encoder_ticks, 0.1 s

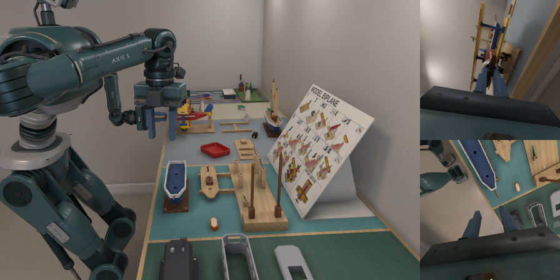R joints 97 77 -84 116 98 -101 -33, 372 -355 233, -2 1 -100, 95 -30 -3, 40. L joints 29 82 -106 119 -82 -80 53, 332 365 69, 100 -2 0, 0 0 -100, 14. Torso joints 379. Base. Camera 430 -1140 500, 7 94 -34, 100 -8 -2
3146,2929,1087,3367,3161,900,1667,40,2377,2982,837,3405,1121,1134,2647,14,379,0,0,2048

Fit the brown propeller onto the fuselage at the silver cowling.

3146,2928,1087,3365,3161,900,1667,40,2382,2980,842,3402,1127,1143,2647,8,379,0,0,2048
